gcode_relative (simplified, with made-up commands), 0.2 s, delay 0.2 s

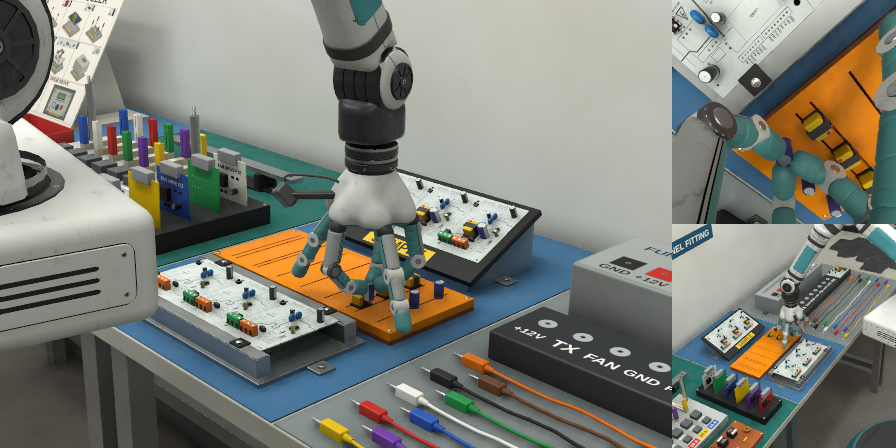R 535 194 31, 0 0 -100, 100 9 0, 8, tips 0 -12 133, 97 -32 142, 7 10 133, -7 10 132, -101 -33 139. Base. Camera -56 -691 488, 50 80 -33, 85 -52 1

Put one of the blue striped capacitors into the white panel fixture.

G91 G1 X-29.7 Y30.0 Z4.5 A0.4 B0.1 C15.7 S0.0
